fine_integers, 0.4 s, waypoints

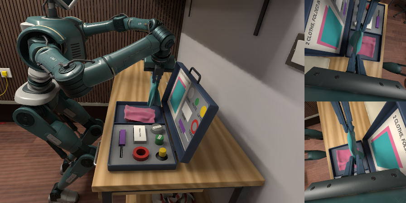R 497 -288 192, 3 47 -88, 100 -5 1, 8. L 501 -190 194, -2 -48 -88, -100 6 -1, 4. Base. Camera 374 -997 474, 14 87 -47, 99 -11 8
49654,-28843,19202,-20008,-19059,-5162,805,50095,-18985,19407,18765,-20013,4968,384,0,0,0

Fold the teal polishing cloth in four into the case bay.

51535,-32264,17845,-19597,-19952,-5620,458,51596,-22498,17983,19350,-19987,5809,587,1,2,1
